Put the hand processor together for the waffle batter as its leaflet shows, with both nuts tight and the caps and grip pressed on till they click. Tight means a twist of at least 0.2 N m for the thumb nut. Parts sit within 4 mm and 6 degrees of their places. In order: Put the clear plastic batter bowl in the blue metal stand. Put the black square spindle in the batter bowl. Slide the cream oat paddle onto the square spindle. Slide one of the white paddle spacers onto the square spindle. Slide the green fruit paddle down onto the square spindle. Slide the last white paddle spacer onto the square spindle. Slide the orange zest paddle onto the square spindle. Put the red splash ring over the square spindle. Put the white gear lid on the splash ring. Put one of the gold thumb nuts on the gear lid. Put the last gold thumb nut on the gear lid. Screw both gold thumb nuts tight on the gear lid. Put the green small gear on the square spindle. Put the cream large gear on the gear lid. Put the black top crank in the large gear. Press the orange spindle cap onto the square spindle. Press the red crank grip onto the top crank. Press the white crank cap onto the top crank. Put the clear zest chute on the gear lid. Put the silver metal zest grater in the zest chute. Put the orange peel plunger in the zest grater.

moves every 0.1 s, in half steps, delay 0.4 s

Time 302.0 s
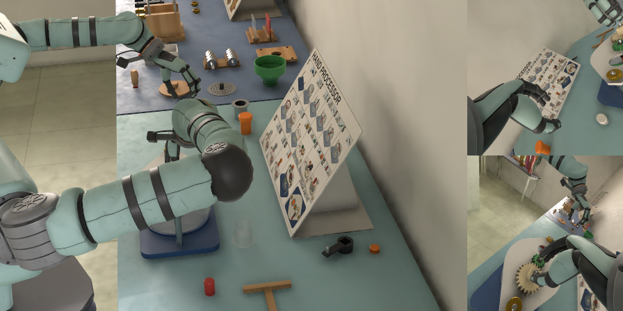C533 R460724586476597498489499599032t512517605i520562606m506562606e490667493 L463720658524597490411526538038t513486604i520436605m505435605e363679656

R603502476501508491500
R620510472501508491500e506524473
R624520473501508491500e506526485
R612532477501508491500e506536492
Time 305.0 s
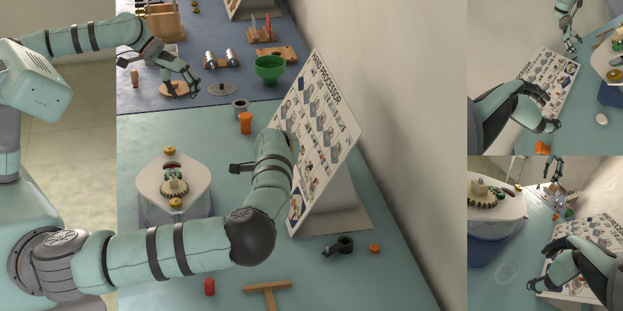C533 R506738577488599501501499600054t512506605i520572606m506573606e499692481 L464720658524597490411526538038t513486604i520436605m505435605e362694660

R499498497e511528505 L499498497e514532507
Re508522506 Le514524505
L498498496
R498500499e506514506 Le512516503
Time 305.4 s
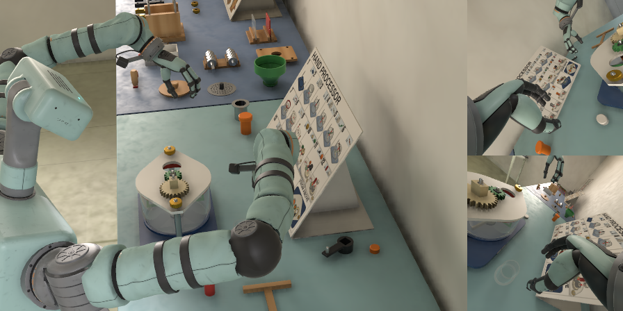C533 R506738577488599501501499600054t512506605i520572606m506573606e500697481 L463720658524597490411526537038t513486604i520436605m505435605e363699661

R498498499e504508508
hold
hold
hold
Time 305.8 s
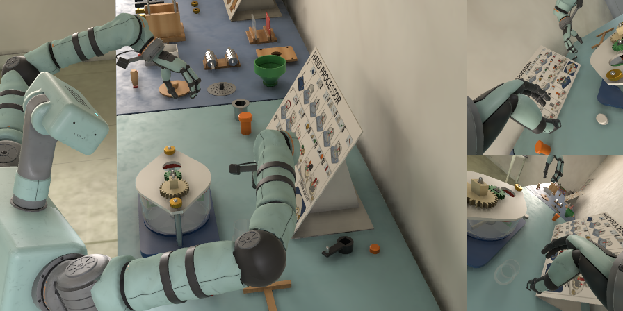C533 R506738577488599501501499600054t512506605i520572606m506573606e502701481 L464720658524597490411526538038t513486604i520436605m505435605e364705662

hold
hold
R503500478499502497500
R508498452500504493500
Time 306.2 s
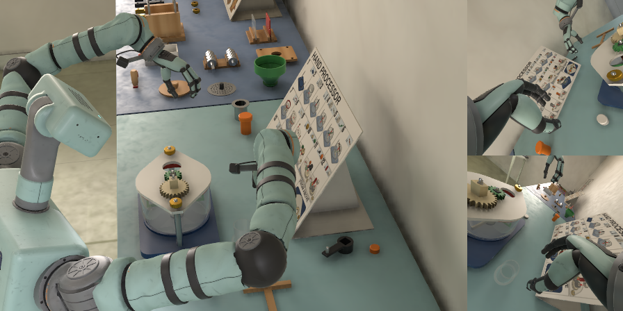C533 R506738577488599501501499600054t512506605i520572606m506573606e502702481 L463720658524597490411526538038t513486604i520436605m505435605e364705662

R518498427500506493500
R532498410498508492500
R552500405497510491500
R574504412497510491500
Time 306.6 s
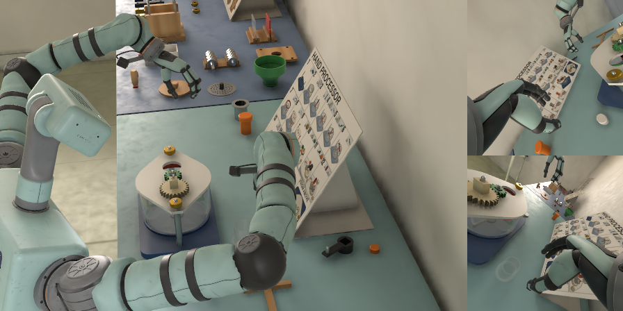C533 R507739572490600501502499600054t512506605i520572606m506573606e501702476 L464720658524597490411526538038t513486604i520436605m505435605e364705662

R597510445498508492500
R612514484499504494500e517516528
R611522525498502496500e532516570
R600528556
